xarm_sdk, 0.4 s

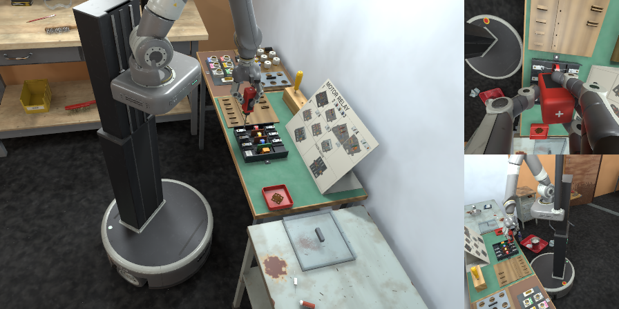R 294 290 217, 6 6 -100, 70 71 8, 35, tips 0 -13 177, 30 26 182, 0 45 182, -30 19 179. Base. Camera 702 -803 1081, -26 65 -72, 89 45 9
arm.set_servo_cartesian([293.8, 290.4, 217.2, 175.2, 0.0, 135.4])
arm.set_gripper_position(197)
arm.move_thumb(0.0, -13.1, 177.2)
arm.move_index(30.3, 25.9, 181.7)
arm.move_middle(0.0, 45.4, 182.3)
arm.move_ring(-30.3, 18.7, 179.0)
base.move(0.0, 0.0, 0.0)

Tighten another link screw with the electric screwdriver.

arm.set_servo_cartesian([293.7, 290.6, 212.9, 175.5, 0.1, 135.4])
arm.set_gripper_position(114)
arm.move_thumb(0.0, 6.2, 169.0)
arm.move_index(30.3, 21.9, 181.0)
arm.move_middle(0.0, 14.5, 176.3)
arm.move_ring(-30.3, 19.3, 179.3)
base.move(0.1, 0.0, 0.0)
